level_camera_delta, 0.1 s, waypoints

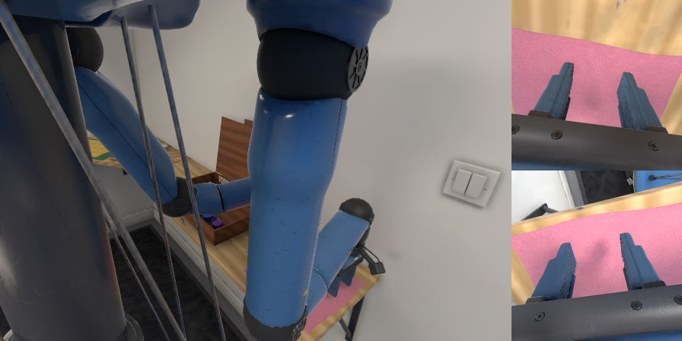R 252 565 548, 0 100 0, -79 0 -62, 51. L 115 564 715, 0 100 0, 79 0 62, 51. Base. Camera 627, 2 40 91, 100 -5 0

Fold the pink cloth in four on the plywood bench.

R501531504500501499500 L499532503500499500500 B500500500
